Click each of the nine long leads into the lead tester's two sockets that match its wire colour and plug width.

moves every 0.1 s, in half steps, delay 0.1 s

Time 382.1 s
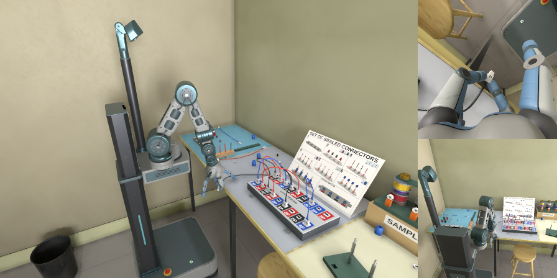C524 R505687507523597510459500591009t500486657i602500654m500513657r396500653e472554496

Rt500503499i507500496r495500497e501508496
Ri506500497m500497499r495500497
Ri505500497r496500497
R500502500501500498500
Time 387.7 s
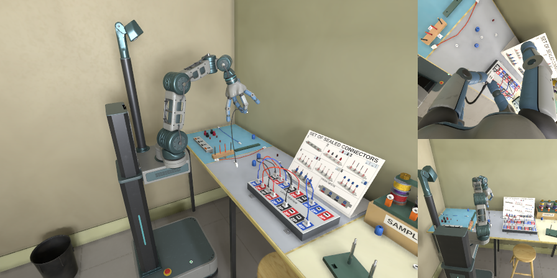C524 R540589537536593501539486409006t500488656i597500656m500513656r403500656e461544504

B496500513
B494500520
B491500526
R499500502 B489500532
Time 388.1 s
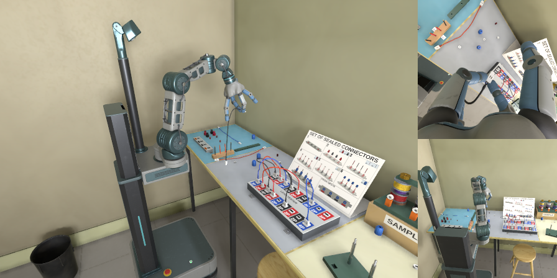C524 R537589542536593503544486411006t500488656i597500656m500513656r403500656e460544506

B488500537
B486499542
B484499547
B483499552
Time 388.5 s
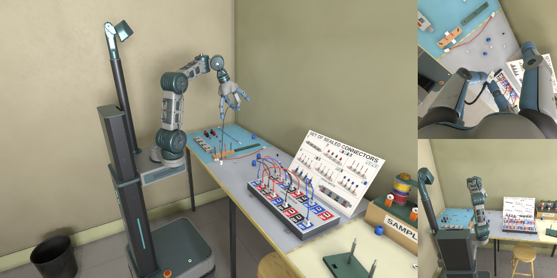C524 R529589554535593508555486417006t500488656i597500656m500513657r403500656e457544508

R500498500 B481499556
B479499561
B478499565
R498500499 B477498569
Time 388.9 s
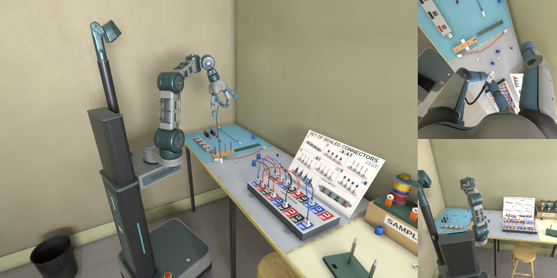C524 R514588569533593514569486429006t500488656i597500656m500513657r403500656e452544511

B476498572
B475498574
B474498575
R500500500 B473498579
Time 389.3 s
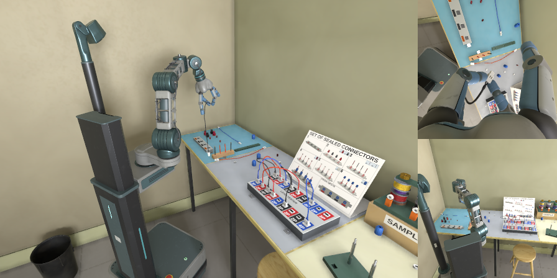C524 R492589584529593521583486447006t500488656i597500656m500513656r403500656e445544513

B473498581
B472498582
B472498582
B472497583
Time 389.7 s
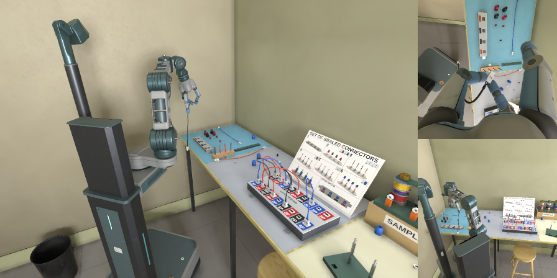C524 R464589593523593528594486469006t500488656i597500656m500513656r403500656e437544513

B472497583
B472497581
B473497579
B473497579
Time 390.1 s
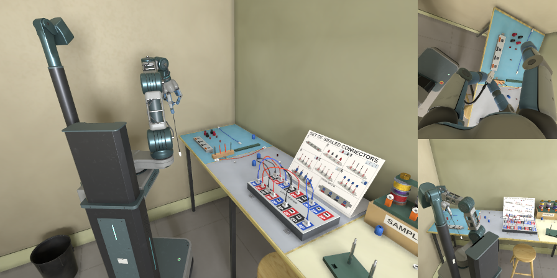C524 R434589596515593533599486495006t500488656i597500656m500513656r403500656e429544511

B474498576
B475498573
B475498572
B476498571
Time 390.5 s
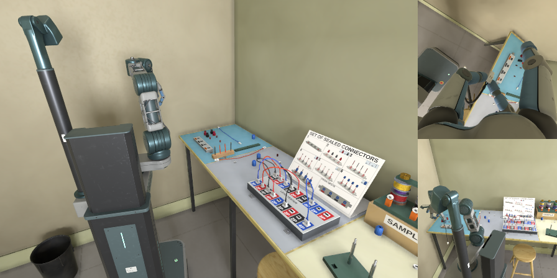C524 R408589591507593535597486518006t500488656i597500656m500513656r403500656e423544507

B478498566
B479498562
B480498558
B482498554
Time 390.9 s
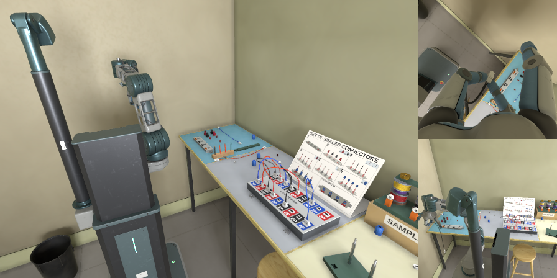C524 R387589583500593536592486537006t500488656i597500656m500513656r403500656e418544503

B484498549
R501500503 B486498544
B487498539
B489498533
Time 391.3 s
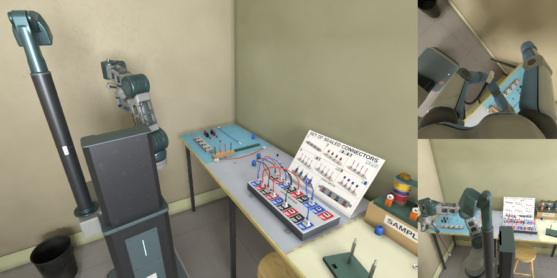C524 R374589574494593535586486549006t500488656i597500656m500513656r403500656e415544500

B491499527
B493499522
R502500501 B495499518
B497499512
